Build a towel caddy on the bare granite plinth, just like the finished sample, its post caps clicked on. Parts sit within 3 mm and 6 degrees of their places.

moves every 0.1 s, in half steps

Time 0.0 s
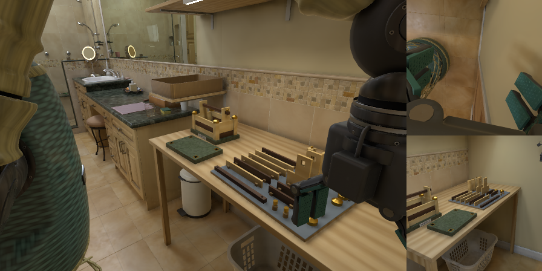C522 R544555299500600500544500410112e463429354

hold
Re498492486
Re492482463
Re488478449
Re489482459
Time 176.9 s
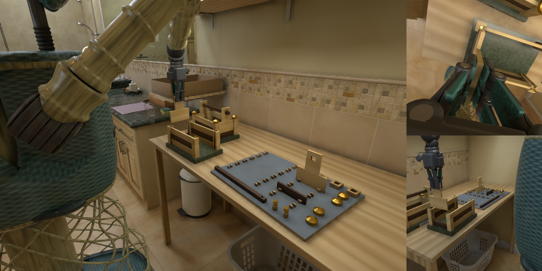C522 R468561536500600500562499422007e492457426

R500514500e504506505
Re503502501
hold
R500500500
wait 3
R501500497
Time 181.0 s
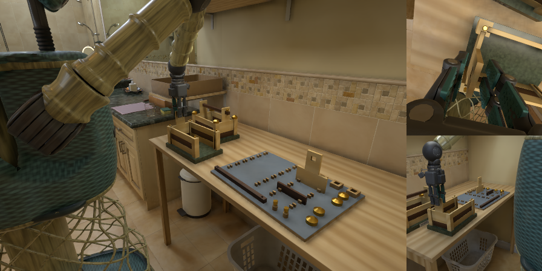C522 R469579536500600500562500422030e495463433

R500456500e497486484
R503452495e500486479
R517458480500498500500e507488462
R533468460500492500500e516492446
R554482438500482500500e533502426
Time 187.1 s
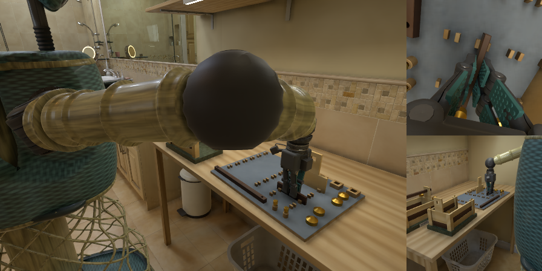C522 R573613412500600499583501555007e511516316

R499470503
R492462509
R485460518498502501500
R471460533498512501500e501482510
R457460550500522500500e503480516
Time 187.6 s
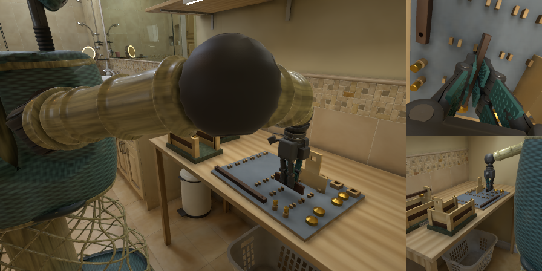C522 R570604415500600499586501552007e510512317

R448462561500530500500e505472522
R445466564501534502500e507468527
R443468565501536502500e509468533
R443470563501536502500e509472535
R443472565500536500500e510472537
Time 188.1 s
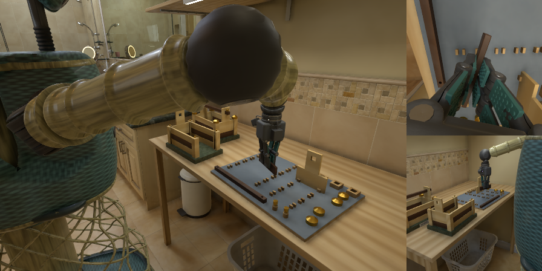C522 R555595432500600499597500523007e512504325

R443472565500536500500e511470541
R443474565501536502500e510468545
R443474565501538502500e509466548
R445476564500538500500e508466550
R445476564500536500500e507466553
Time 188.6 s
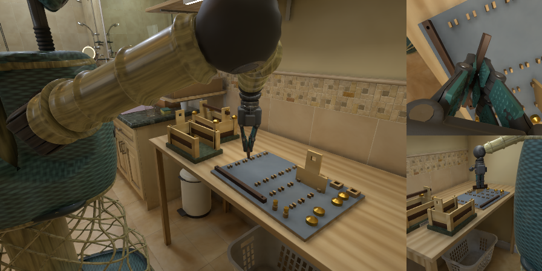C522 R540588450500600499599500488007e515494337

R443478565500536500500e505464555
R445480564501536502500e505464559
R445480564501536502500e504466558
R443482565500538500500e503468560
R443484565500538500500
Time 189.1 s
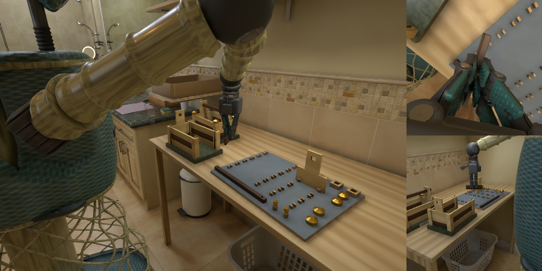C522 R525583467500600499589499455007e516485354

R445484564500536500500
R445486564500536500500e494466567
R444490562500536500500e494472567
R446494562502534499500e493472570
R446496562502530499500e491474570
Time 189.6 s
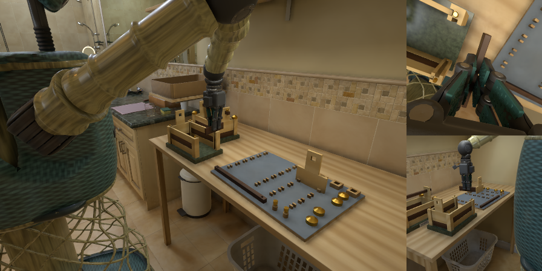C522 R510580485501600499569499428007e514475374

R452508553501518502500
R465518541501508502500
R483524520
R494524506
R500514500
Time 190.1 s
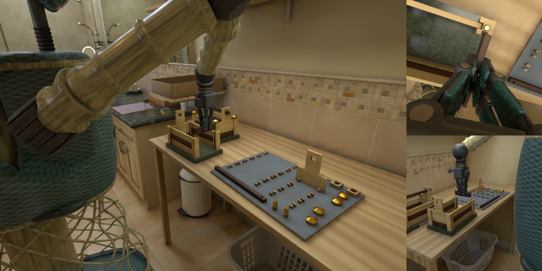C522 R502584494500600499562499422007e514474386

R500504500
hold
hold
R500500500
R500504500e504506499
R497508499e506508500
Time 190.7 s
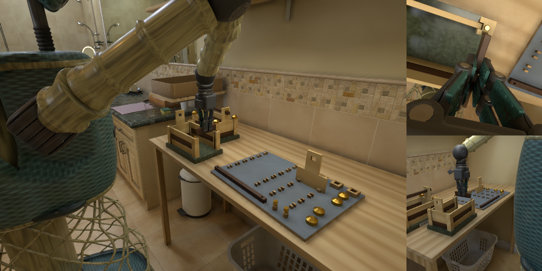C522 R503585494500600499563499422007e514475386

R497510499e504506501
R500512500
R500512500
R500510500
R498508501
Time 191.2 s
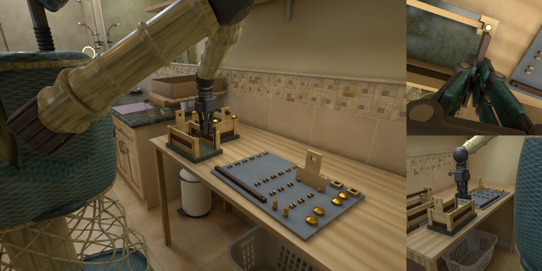C522 R502588493500600499563499422007e515476386

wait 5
R500500500
hold
hold
R500514500
R500528500
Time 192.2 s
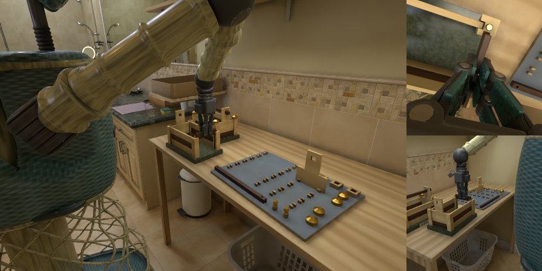C522 R502591493500600499563499422007e516476387

R500540500e512520511
R500546500e513524513
R500548500e511524515
R497548499e511522515
R499546498e510520518
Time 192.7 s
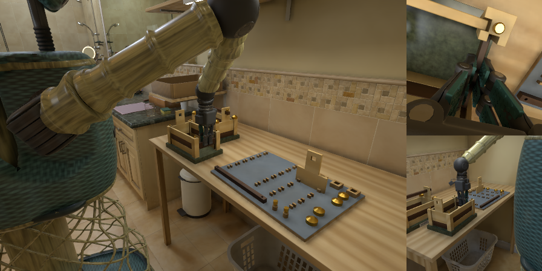C522 R502602493500600499563499422007e519482391

R500544500e510520518
R500538500e509520514
R500528500
R500514500
hold
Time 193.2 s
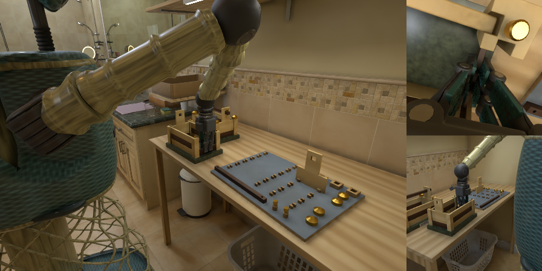C522 R502610493500600499563500422007e521486394

hold
R500500500
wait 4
R500500500500500500523
hold
hold
hold
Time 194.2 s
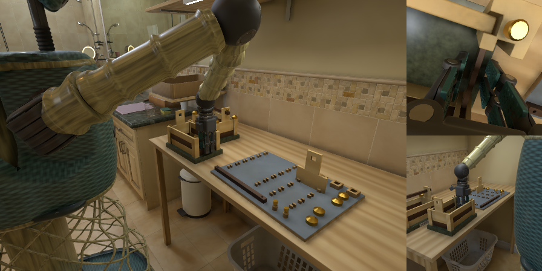C522 R503611493500600499563500422030e521486394

hold
hold
R500492500
R500476500
R498456501
R498440501e487472479
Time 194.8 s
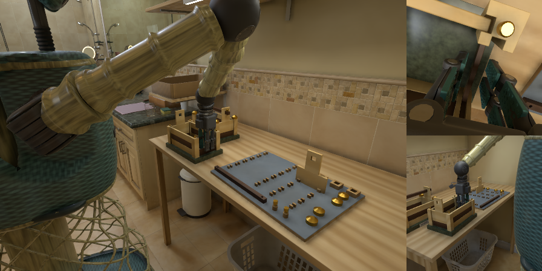C522 R503606493500600499563500422030e519483393

R500428500e485470473
R503422497e484470470
R517422488500496500500e486474458
R539430473500486500500e491486440
R560442457500478500500e497500427
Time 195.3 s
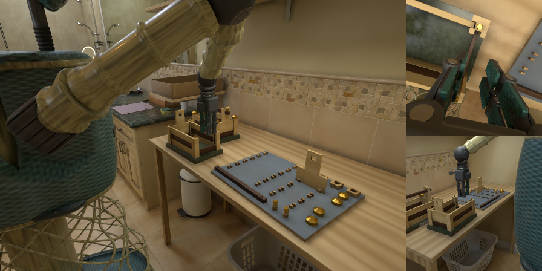C522 R505587491500600500565499424030e515476381

R570456450498470501500e503514423
R574466449500464500500e504520427
R574474449500462500500e502524430
R573478447500462500500e502526436
R573484447499462498500e502526441
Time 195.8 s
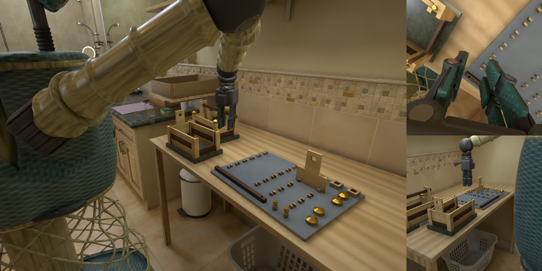C522 R526576476500600500587500450030e516482361

R576484448499462498500e501526445
R574486449499462498500e500526449
R575488446500462500500e499526452
R573492447498462501500e499524458
R574494449499462498500e500528462
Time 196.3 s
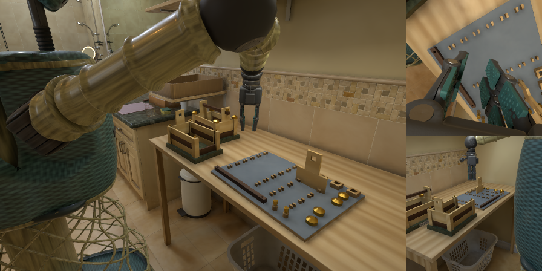C522 R547573461499600500599501483030e516489347

R574494449499462498500e501528464
R573494447499464498500e500526466
R575496446499464498500e499524471
R576498448499462498500e501524477
R574500449500462500500e502524480
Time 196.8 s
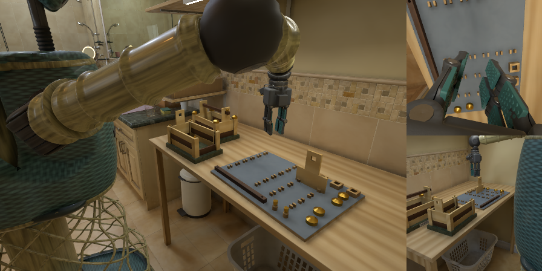C522 R567572446500600500598500519030e516496338

R573502447500462500500e503526482
R573504447499462498500e502522487
R574506449499464498500e503520491
R571508452499468498500e506522494
R562512457499476498500e505518496
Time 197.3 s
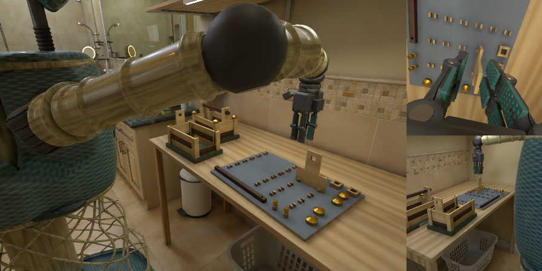C522 R585573433499600500588501548030e517503335

R550518465499488498500e506518500
R532522477
R516522491
R504516499
hold
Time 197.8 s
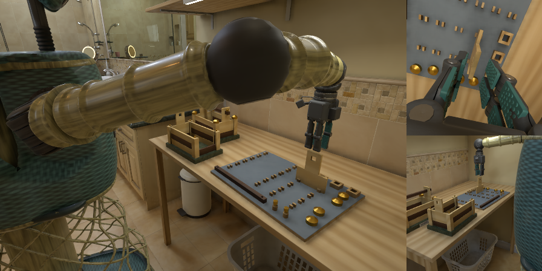C522 R595578426499600500584501555030e518506334

hold
hold
R498516501
R499530503
R499540503
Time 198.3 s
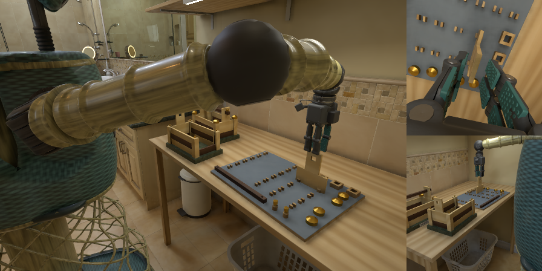C522 R595582426500600499584501555030e518507334

R500540500e506520500
R500534500e506520498
R500526500
R498516501
hold
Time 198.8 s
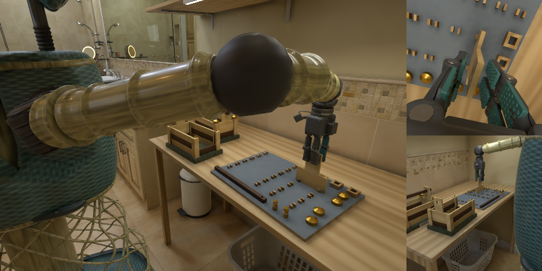C522 R595591426499600499584501555030e519511334

hold
hold
R499498503500500500470
hold
hold
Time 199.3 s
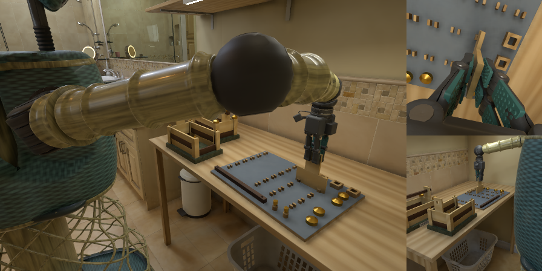C522 R595590426500600499584501555007e519511334

hold
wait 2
R500496500
R500484500
R498470501
R492462507
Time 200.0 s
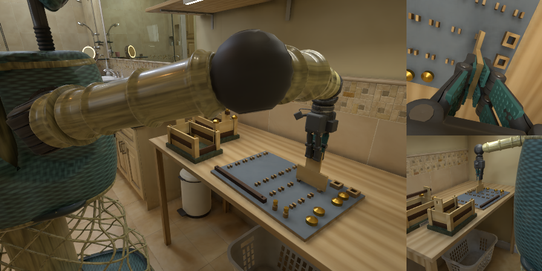C522 R595587426500600500584501555007e519510334

R482462514498502501500
R463462529498512501500e494482502
R442462542500522500500e492476501
R431464547500530500500e493474504
R429464553500534500500
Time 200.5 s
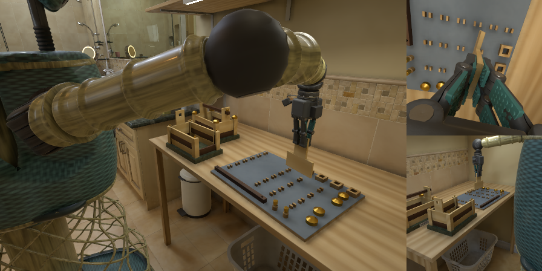C522 R583577434500600499591500542007e517503335

R426468556501536502500
R425468554501538502500
R424470552501538502500e495470516
R427472553501536502500e496472520
R429474553500536500500e495468525
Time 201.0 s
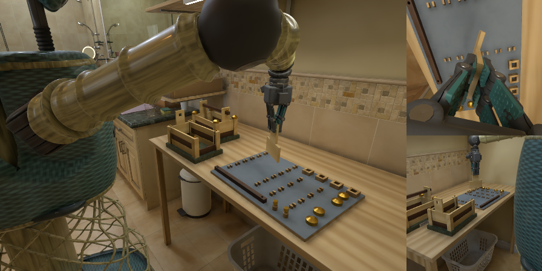C522 R565570447500600499599500512007e515494340

R427474553500538500500e494464527
R425476554501538502500e495464531
R425476554501536502500e494462533
R427478553501536502500e493462536
R429480553500536500500e491462539
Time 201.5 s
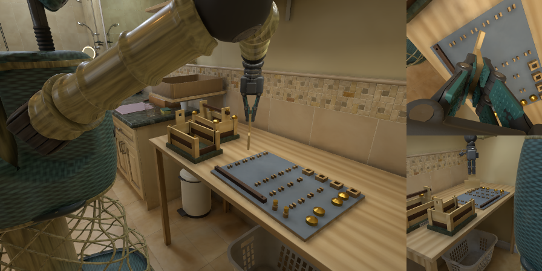C522 R544563463500600499597500474007e514484348

R427480553500538500500e491460543
R427480553500538500500e489460544
R425482554501536502500
R427484553501536502500
R427486553500536500500e484458554
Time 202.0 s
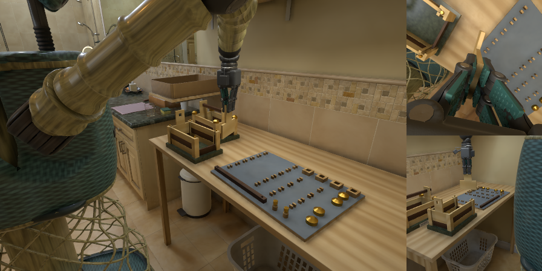C522 R524558478500600499582499443007e510472361

R427490553500536500500e484462554
R428494551501534502500e482464556
R432498549501530502500e482468556
R442508542500518500500e489480550
R457518531
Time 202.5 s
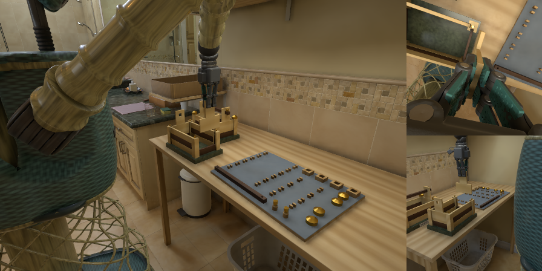C522 R506558491501600499563499422007e506463377

R476524516
R493522504
R498514501
hold
hold
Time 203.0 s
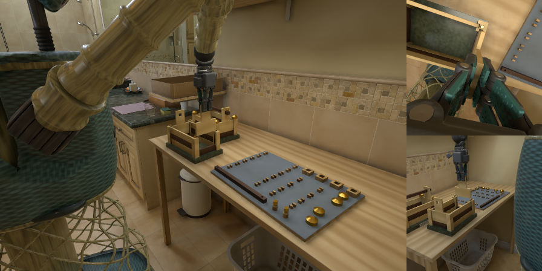C522 R502562493500600499563499422007e506463380

hold
hold
R501502502500502500500
R501506504
R501508504500502500500
R501508502
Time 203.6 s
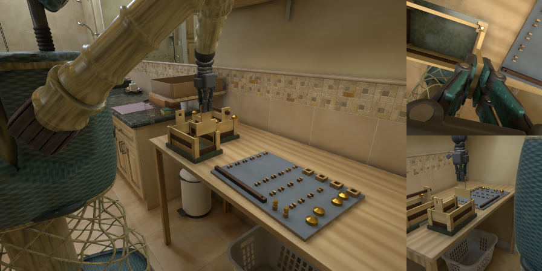C522 R503563494500600499562499422007e507463381

R498508501
R497510499
R500510500
Re508508498
hold
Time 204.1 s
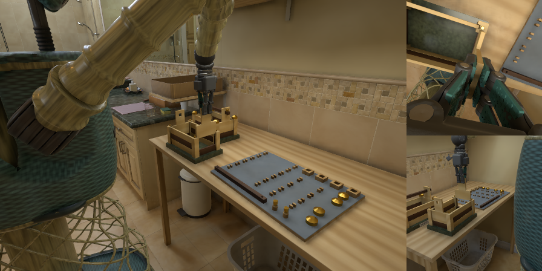C522 R503566494500600499562499421007e507464382

hold
hold
R498512501
R498524501
R500534500
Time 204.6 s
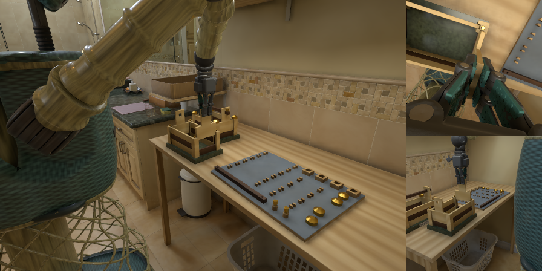C522 R503567494500600499562499421007e508465382

R500540500
R500542500e514518510
R500540500e514520510
R500532500
R498522501500498500500
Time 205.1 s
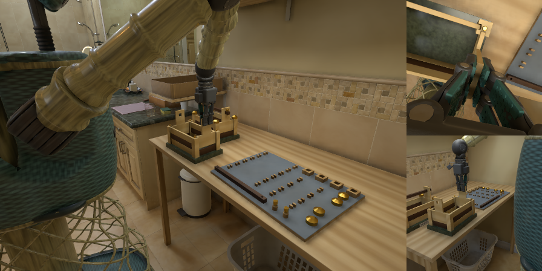C522 R503579494500600499562499421007e511469385

hold
hold
R500502500
hold
R500502500500500500540
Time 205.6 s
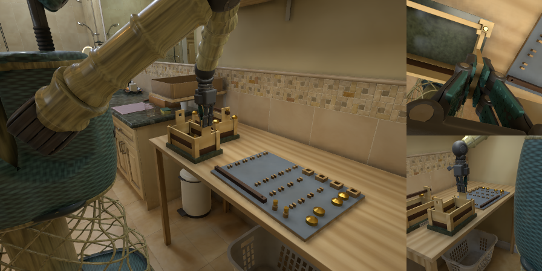C522 R503580494500600499563499422007e511469386

R500502500500500500540
R500502500500500500540
R500500500500500500526
hold
hold
R500496500
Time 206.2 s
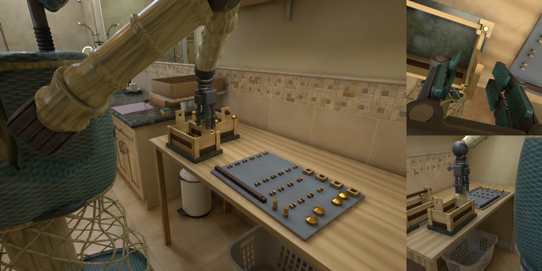C522 R503580494500600499563499422051e511469386

R500484500
R498468501
R498456501e492488488
R501452497e492488482
R513458483e492490469
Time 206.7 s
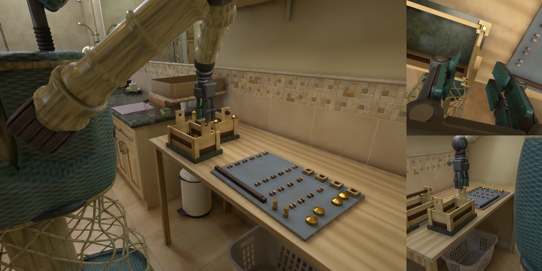C522 R503572494501600499563499422051e509467383

R524468463e493496452
R538480441500502500500e497504434
R551494423e499512418
R556504414498502501500e499518412
R556512413498502501500e499524412
